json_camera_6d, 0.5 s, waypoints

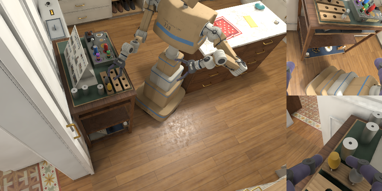R -230 -140 1446, -50 85 16, -81 -53 25, 37, tips 0 -27 146, 0 26 146. L 245 -184 1406, -75 12 65, -9 -99 8, 126, tips 0 75 146, 0 -74 147. Base. Camera 2224, 8 -52 -85
{"right": {"position": [-0.230, -0.140, 1.446], "rotation": [-0.293, 0.008, -0.956, -0.814, -0.527, 0.245], "gripper": 0.037, "thumb": [0.000, -0.027, 0.146], "index": [0.000, 0.026, 0.146]}, "left": {"position": [0.245, -0.184, 1.406], "rotation": [-0.651, -0.003, -0.759, -0.089, -0.993, 0.080], "gripper": 0.126, "thumb": [0.000, 0.075, 0.146], "index": [0.000, -0.074, 0.147]}, "base": [0.000, 0.000, 0.000]}

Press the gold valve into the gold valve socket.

{"right": {"position": [-0.252, -0.091, 1.478], "rotation": [-0.308, -0.011, -0.951, -0.790, -0.555, 0.262], "gripper": 0.037, "thumb": [0.000, -0.027, 0.146], "index": [0.000, 0.027, 0.146]}, "left": {"position": [0.245, -0.184, 1.406], "rotation": [-0.651, -0.003, -0.759, -0.088, -0.993, 0.080], "gripper": 0.126, "thumb": [0.000, 0.075, 0.146], "index": [0.000, -0.074, 0.147]}, "base": [0.000, 0.000, 0.000]}
